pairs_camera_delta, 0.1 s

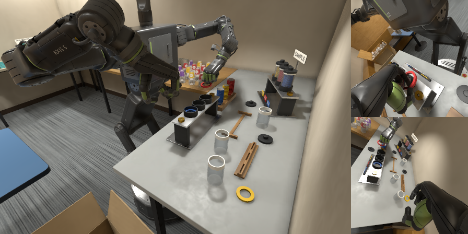R -34 -39 467, 5 85 53, 89 -28 37, 11, tips 18 29 106, 18 65 108, 6 43 74, -10 40 66, -21 39 60. L 187 -176 977, 6 85 52, 86 -31 41, 0, tips 17 -35 106, 19 -52 108, 7 -45 66, -10 -42 59, -22 -41 53. Base. Camera 573, -6 -85 -53

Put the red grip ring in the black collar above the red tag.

R: position x=+0 y=+0 z=+0 rotation rx=+0.0 ry=+0.1 rz=-0.1 grip=+1 thumb thumb_x=+0 thumb_y=-1 thumb_z=+0 index index_x=+0 index_y=+0 index_z=+0 middle middle_x=+0 middle_y=+0 middle_z=+0 ring ring_x=+0 ring_y=+0 ring_z=-1 little little_x=+0 little_y=+1 little_z=+0 | L: position x=-11 y=+17 z=-28 rotation rx=+0.2 ry=+7.6 rz=+4.7 thumb thumb_x=+0 thumb_y=-4 thumb_z=-2 index index_x=+0 index_y=+4 index_z=-3 middle middle_x=+0 middle_y=+0 middle_z=-2 ring ring_x=+0 ring_y=-1 ring_z=-2 little little_x=+0 little_y=-1 little_z=-1 | base forward=+0 left=+0 turn_left=+0.0
